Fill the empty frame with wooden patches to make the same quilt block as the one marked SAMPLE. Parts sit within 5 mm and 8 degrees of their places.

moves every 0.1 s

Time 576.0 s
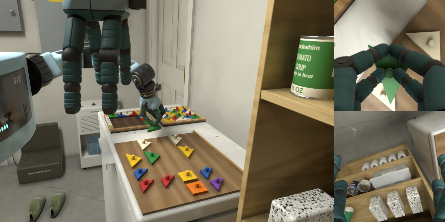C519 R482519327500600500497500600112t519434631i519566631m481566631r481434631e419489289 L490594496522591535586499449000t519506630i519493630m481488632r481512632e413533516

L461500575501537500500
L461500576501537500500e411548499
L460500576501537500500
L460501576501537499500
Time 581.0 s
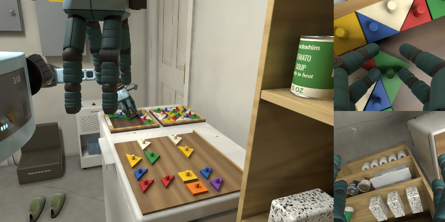C519 R482519327500600500497500600112t519434631i519566631m481566631r481434631e419489290 L458608556542591500500500400022t519519631i519481631m481481631r481520631e371555512

L499495499e501503500
L499489499
L500482496500501500500
L500475492500502500500
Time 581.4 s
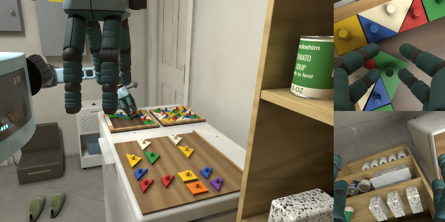C519 R482519327500600500497500600112t519434631i519566631m481566631r481434631e419489290 L458604555542591500500500400022t519519631i519481631m481481631r481519631e371556512

L502472481500506500500
L504472465500511500500e495501498
L506476446500517500500e493502497
L508481428500522500500e492504496
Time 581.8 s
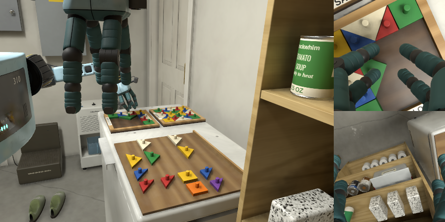C519 R482519327500600500497500600112t519434631i519566631m481566631r481434631e419489290 L460596544542591495487501401022t519519631i519481631m481481631r481519631e370555512

L509487416500526500500e496501498
L510492409499528500500e501500500
L510496407499529500500e505499502
L510498407499529500500e511496505
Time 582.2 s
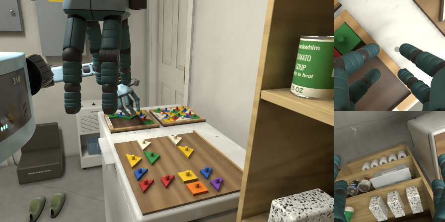C519 R482519327500600500497500600112t519434631i519566631m481566631r481434631e419489290 L464594519539591485462501407022t519519631i519481631m481481631r481519631e369556511

L510499407499529500500e518493508
L509499406498530500500e525487511
L508500406498530500500e535484512
L508500406498530500500e544477513
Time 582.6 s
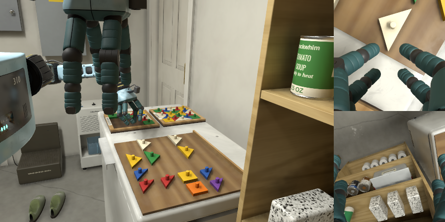C519 R482519327500600500497500600112t519434631i519566631m481566631r481434631e419489290 L470594486531591472432501427022t519519631i519481631m481481631r481519631e376552515

L508502407499529500500e555473511
L508505408499529500500e566465508
L507509413499528500500
L506512423499525500500
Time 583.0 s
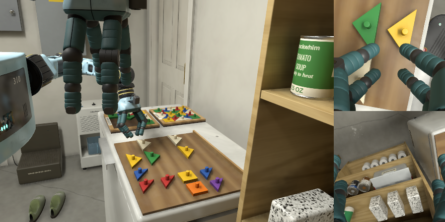C519 R482519326500600500497500600112t519434631i519566631m481566631r481434631e419489290 L474596457520591464413501451022t519519631i519481631m481481631r481519631e395542518

L504513438499520500500
L502513455499514500500
L501511471498509500500
hold
